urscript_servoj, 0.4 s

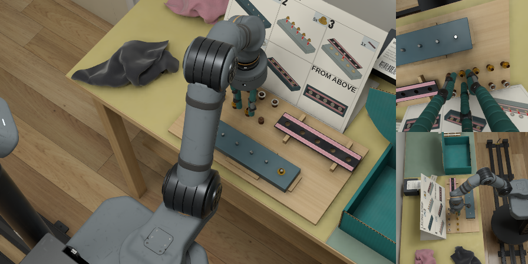R joints -3 -13 26 109 -14 53 -27, 550 105 908, 0 0 -100, -50 87 0, 29. Torso joints 722. Camera -178 -441 2362, 35 36 -86, 60 -79 -8
servoj([-0.0519, -0.2342, 0.4532, 1.8979, -0.2506, 0.9228, -0.4711])
rq_move(197)
set_torso([0.722])

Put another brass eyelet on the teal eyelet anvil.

servoj([-0.0497, -0.2361, 0.4583, 1.9261, -0.2344, 0.8704, -0.4571])
rq_move(211)
